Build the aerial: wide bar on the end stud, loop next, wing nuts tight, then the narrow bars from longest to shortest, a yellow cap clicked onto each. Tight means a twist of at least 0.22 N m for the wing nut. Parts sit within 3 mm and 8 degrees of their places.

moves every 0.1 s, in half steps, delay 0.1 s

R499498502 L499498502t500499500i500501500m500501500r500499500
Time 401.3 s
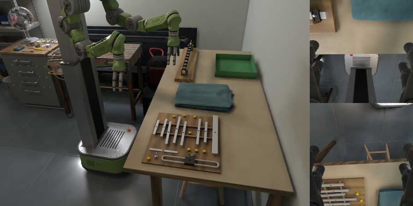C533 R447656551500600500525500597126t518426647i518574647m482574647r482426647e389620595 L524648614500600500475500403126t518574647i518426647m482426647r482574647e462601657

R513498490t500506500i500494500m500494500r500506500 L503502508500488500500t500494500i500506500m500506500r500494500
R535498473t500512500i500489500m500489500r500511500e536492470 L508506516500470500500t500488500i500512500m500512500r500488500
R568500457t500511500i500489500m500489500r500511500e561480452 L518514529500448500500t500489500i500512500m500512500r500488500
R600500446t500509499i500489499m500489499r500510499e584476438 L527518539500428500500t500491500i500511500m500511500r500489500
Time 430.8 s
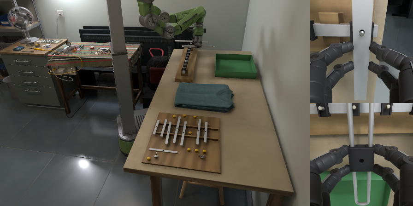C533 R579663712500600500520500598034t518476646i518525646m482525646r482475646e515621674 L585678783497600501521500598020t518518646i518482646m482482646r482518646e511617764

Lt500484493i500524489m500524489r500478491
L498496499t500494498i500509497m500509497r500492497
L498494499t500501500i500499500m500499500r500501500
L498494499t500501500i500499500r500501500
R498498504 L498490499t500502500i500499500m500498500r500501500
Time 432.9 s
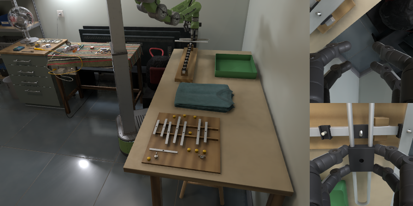C533 R578664760500600500520500598034t518476646i518525646m482525646r482475646e525606703 L573663810500600500437500578032t518524646i518476646m482476646r482524646e506616775

R489502500
R468512504
R455520505499500502500
R460522503
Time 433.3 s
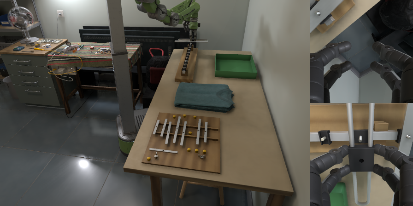C533 R574666761500600500520500598034t518476646i518525646m482525646r482475646e524607702 L573663811500600499437500578032t518524646i518476646m482476646r482524646e506616775

R476522501
R489526500
R496526498
R499524497
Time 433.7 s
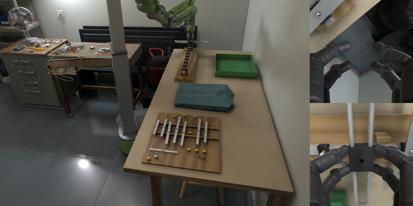C533 R570672762499600499520501598034t518476646i518525646m482525646r482475646e521610702 L573663811500600500437500578032t518524646i518476646m482476646r482524646e506616775

R497520497
R498512499
R498506499
hold
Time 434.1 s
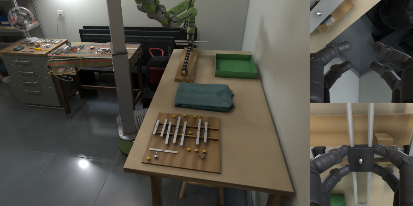C533 R570675762499600500521501598034t518475646i518525646m482525646r482475646e521611702 L573663810500600500437500578032t518524646i518476646m482476646r482524646e506616775

hold
hold
R498506495
hold
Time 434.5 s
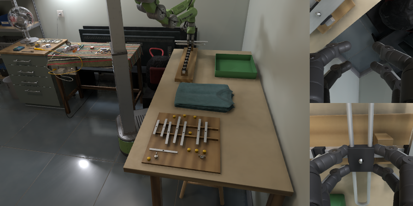C533 R570675762499600500521500598034t518475646i518525646m482525646r482475646e521610702 L573663810500600500437500578032t518524646i518476646m482476646r482524646e506616775

hold
hold
R497506497
R498506499
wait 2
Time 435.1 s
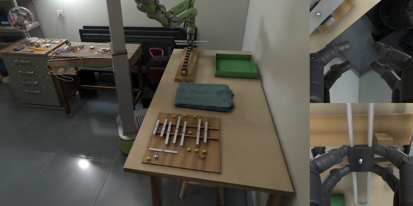C533 R570675762499600500521500598034t518475646i518525646m482524646r482475646e521611702 L573663810500600500437500578032t518524646i518476646m482476646r482524646e506616775

hold
R497504497i500469488m500470488
hold
hold
hold
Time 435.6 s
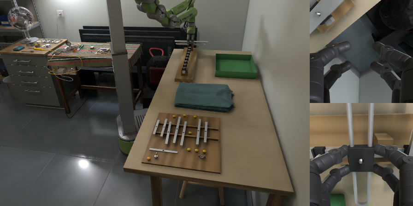C533 R570675762499600500520500598034t518475646i518525646m482525646r482475646e521611702 L573663811500600500437500578032t518524646i518476646m482476646r482524646e506616775

R498506495500498500500
R497506492
hold
hold
R497506497497502501500
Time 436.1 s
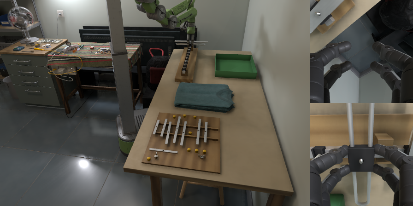C533 R570675761500600501520499598034t518475646i518525646m482525646r482475646e521611702 L573663811500600500437500578032t518524646i518476646m482476646r482524646e506616776

R499506502497504501500
hold
hold
R498506499
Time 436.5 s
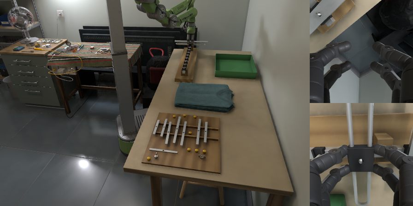C533 R570675762499600500521500598034t518475647i518525646m482525646r482475646e521610702 L573663810500600500437500578032t518524646i518476646m482476646r482524646e506616775

R497504497500498500500
hold
hold
R497504497
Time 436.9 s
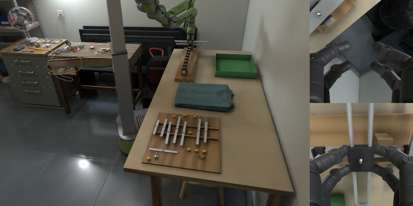C533 R570675762499600500520500598034t518475647i518525646m482524646r482475646e521611702 L573663811500600500437500578032t518524646i518476646m482476646r482524646e506616775

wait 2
R496506494498496499500
R498506490498494499500
hold
R497506492
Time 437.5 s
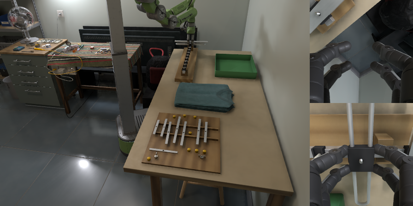C533 R570675761500600500519500598034t518475647i518525646m482525646r482475646e521611702 L573663811500600500437500578032t518524646i518476646m482476646r482524646e506616776

R498506499499506502500
R498506504499512502500
R498506504
hold
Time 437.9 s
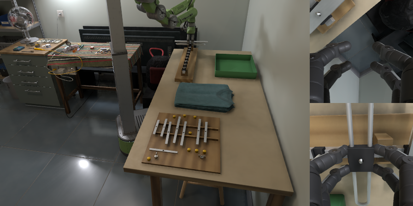C533 R570675762499600500522500598034t518475647i518525646m482524646r482475646e521611702 L573663810500600500437500578032t518524646i518476646m482476646r482524646e506616775

R498504499498498499500
R497504497498494499500
hold
hold
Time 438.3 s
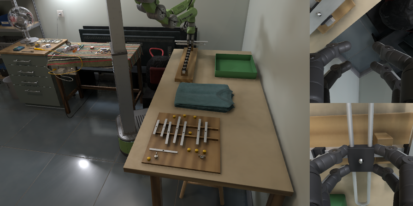C533 R570675762500600500521500598034t518475647i518525646m482524646r482475646e521611702 L573663810500600500437500578032t518524646i518476646m482476646r482524646e506616775

R497504497
hold
hold
R497500497
R497496497
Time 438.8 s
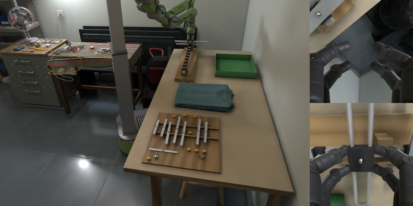C533 R570675762500600500521500598034t518475647i518525646m482524646r482475646e521611702 L573663811500600500437500578032t518524646i518476646m482476646r482524646e506616775

hold
hold
hold
hold
R498498495
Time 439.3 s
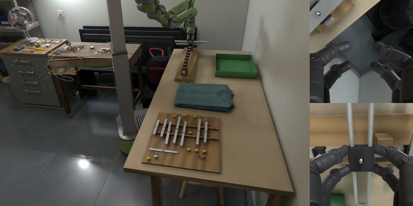C533 R570675762499600500520501598034t518475647i518525647m482525646r482475646e521611702 L573663811500600500437500578032t518524646i518476646m482476646r482524646e506616775

hold
hold
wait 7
R497500497
R497502497
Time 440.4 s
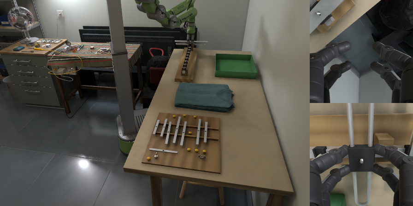C533 R570675761500600500520501598034t518475647i518525647m482525646r482475646e521611702 L573663811500600500437500578032t518524646i518476646m482476646r482524646e506616775

R497504497
hold
hold
hold
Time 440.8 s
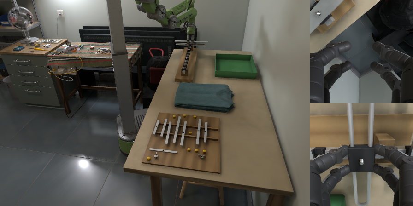C533 R570676761500600500520501598034t518475647i518525647m482525646r482475646e521611702 L573663811500600500437500578032t518524646i518476646m482476646r482524646e506616775

Rt500512496i500483495m500484495r500517494 Lt500495500i500505500m500504500r500496500
Rt500499500i500499500m500499500r500501500
R499496497i500501500m500501500r500499500 Lm500504500r500496500
R500490496t500498500i500501500m500501500r500498500 Lt500495500i500505500m500504500r500496500
R499466493t500498500i500501500m500501500r500498500 Li500504500m500504500r500496500
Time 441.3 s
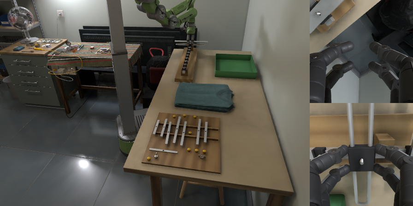C533 R570676761499600499520501598038t518473647i518527647m482527646r482473646e521611702 L573663811500600500437500578022t518519646i518481646m482480646r482520646e506616775

R497446481500506500500t500498500i500502500m500502500r500498500 L500498494m500504500r500496500
R498448438500526500500t500496500i500504499m500504500r500496500 L508496480t500495499i500507498m500507498r500493498
R498462391500546500500m500503500 L521496461502498501500t500499500i500501500m500501500r500499500
R498474365500558500500 L535494437t500495498i500507498m500506498r500494498
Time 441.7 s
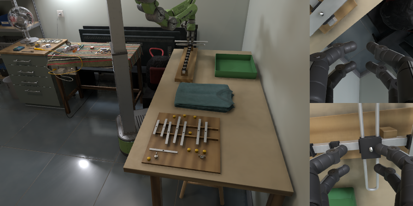C533 R570666753500600500532500595044t518470647i518530647m482530646r482471646e519613698 L575663809500600499437500578011t518514646i518487646m482486646r482514646e506616775

R498480365499558502500i500501500m500501500 L547494418501496498500t500502500i500498501m500499501r500501501
R497486388497548501500 L551494413501496498500t500502501
R497490423497534501500r500500501 L549496419
R499494461497520501500 L540496436501498498500
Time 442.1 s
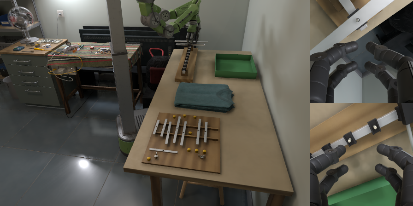C533 R570662729501600501563499577047t518469647i518532646m482531646r482469646e513622682 L584662792499600501435499576012t518515646i518486646m482486646r482514646e511615769

R499498487 L525498456
L511498479
L501498492498500499500
hold
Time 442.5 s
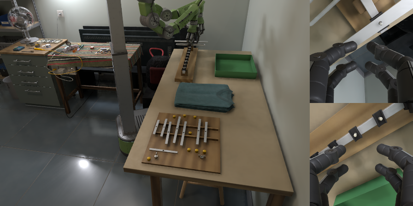C533 R570662726500600500568500574047t518469647i518532647m482531646r482469647e512623679 L589662785500600501434499575014t518515647i518485646m482486646r482514646e515613765

hold
hold
B500497498
B500492494
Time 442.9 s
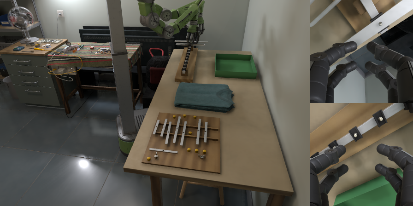C533 R570662726500600500568500574047t518469647i518532647m482531646r482469647e512623680 L589662785500600500434500576014t518515647i518485646m482486646r482514646e515613765

B500486489
B501480484
B501474480
B500468476
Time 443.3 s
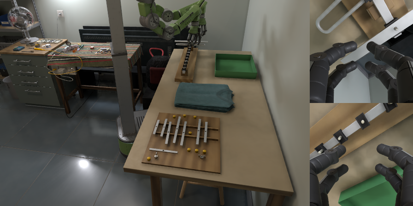C533 R572662716500600500570500571047t518469647i518532647m482531646r482469647e513623673 L594662774500600500437500578014t518515647i518485646m482486646r482514646e518613758

B500463471
B500458467
B500453463
B500448460
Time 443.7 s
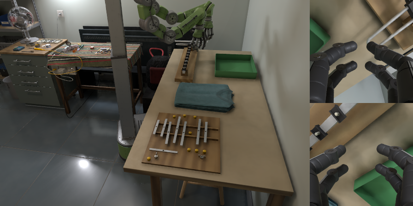C533 R576662694500600500575500566047t518469647i518532647m482531646r482469647e514623654 L602662750500600500443500582014t518515647i518485646m482486646r482514646e526613738

L498496495 B500444457
B500440454
B499437450
B499434448
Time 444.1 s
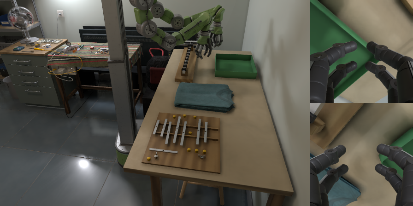C533 R579662651500600500584500555047t518469647i518532647m482531646r482469647e512623624 L613662703500600500455500589014t518515647i518485646m482486646r482514646e535613707

B499432446
B499429445
B498428444
B498426443
